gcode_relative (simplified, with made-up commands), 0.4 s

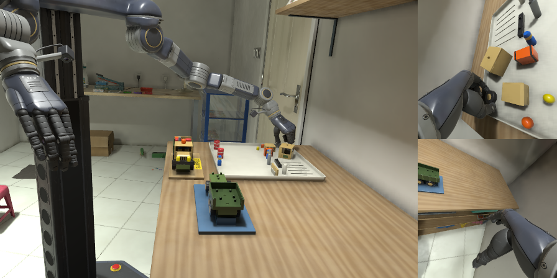R 400 -287 202, 0 0 -100, 100 0 0, 96, tips 15 -12 123, 21 106 124, 4 106 125, -13 107 122, -28 104 102. L 437 692 20, 5 25 -97, -98 20 0, 18, tips 15 -24 124, 15 -70 126, 6 -43 74, -10 -40 66, -22 -39 60. Base. Camera 928 -538 387, -57 78 -27, 80 60 6

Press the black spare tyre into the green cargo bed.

T2 G91 G1 X0.2 Y0.0 Z7.3 A0.0 B0.0 C0.0 S1.0
T2 M100 (thumb) 2.1 -19.1 -5.8
T2 M100 (index) 3.7 16.8 -6.5
T2 M100 (middle) 0.1 0.1 -2.5
T2 M100 (ring) 0.0 0.0 -3.3
T2 M100 (little) 0.2 0.3 -3.1
